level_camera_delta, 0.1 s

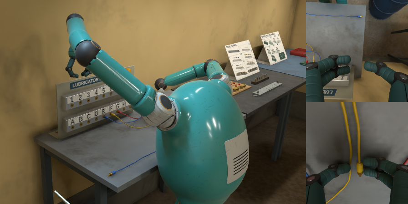R 48 859 1863, -12 97 -22, 88 0 -47, 24, tips 0 -21 129, 12 20 129, -12 20 131. L -290 476 1488, 10 99 -9, -66 -1 -75, 24, tips 0 22 129, 12 -20 130, -12 -20 130. Base. Camera 861, 2 36 93, 100 -5 0

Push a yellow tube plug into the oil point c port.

R501504500500500500501t500499500i500500501m500500500 L500500501500500500499t500500500i500500500m500501500 B500500500
